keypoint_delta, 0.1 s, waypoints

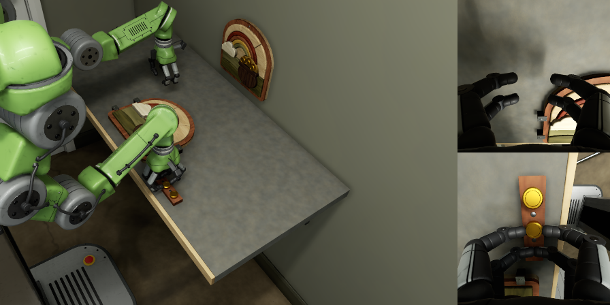R -98 972 787, 0 100 0, -80 0 -60, 20, tips 18 -17 130, 18 19 130, -18 6 130, -18 -6 130. L -145 930 1250, 0 100 0, 57 0 -82, 45, tips 18 30 131, 18 -30 130, -18 -31 130, -18 31 130. Base. Camera 984, 8 72 69, 99 -10 0

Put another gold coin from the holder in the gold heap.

R500496500488501490512501508t500506497i500491496m500493496r500508496 L500500501500501499500501499t500500500i500500500m500500500r500500500 B500501500
